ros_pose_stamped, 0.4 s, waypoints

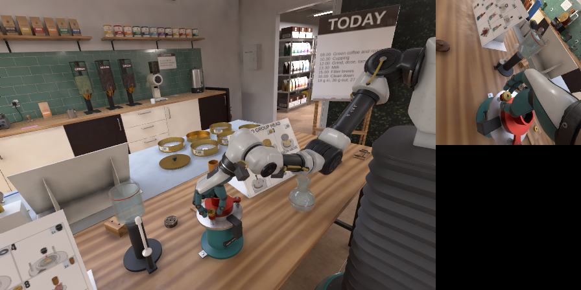R 581 -395 982, 0 0 -100, 75 -66 0, 26, tips 15 26 124, 23 68 126, 6 67 126, -10 41 66, -21 39 59. Base. Camera 850 1 1380, -57 -73 -37, -77 64 -7
pose: {position: {x: 0.5805, y: -0.3948, z: 0.9819}, orientation: {x: -0.911, y: -0.412, z: 0.000, w: 0.001}}
gripper: {position: 0.0260}
thumb: {thumb_x: 0.0152, thumb_y: 0.0264, thumb_z: 0.1243}
index: {index_x: 0.0234, index_y: 0.0676, index_z: 0.1258}
middle: {middle_x: 0.0062, middle_y: 0.0672, middle_z: 0.1256}
ring: {ring_x: -0.0099, ring_y: 0.0406, ring_z: 0.0655}
little: {little_x: -0.0213, little_y: 0.0395, little_z: 0.0591}
base: {forward: 0.0000, left: 0.0000, turn_left: 0.000}

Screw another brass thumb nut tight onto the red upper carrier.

pose: {position: {x: 0.5807, y: -0.3961, z: 0.9819}, orientation: {x: -0.910, y: -0.414, z: -0.001, w: 0.002}}
gripper: {position: 0.0171}
thumb: {thumb_x: 0.0152, thumb_y: 0.0364, thumb_z: 0.1243}
index: {index_x: 0.0234, index_y: 0.0606, index_z: 0.1258}
middle: {middle_x: 0.0062, middle_y: 0.0612, middle_z: 0.1256}
ring: {ring_x: -0.0100, ring_y: 0.0406, ring_z: 0.0649}
little: {little_x: -0.0211, little_y: 0.0395, little_z: 0.0591}
base: {forward: -0.0001, left: -0.0002, turn_left: 0.000}
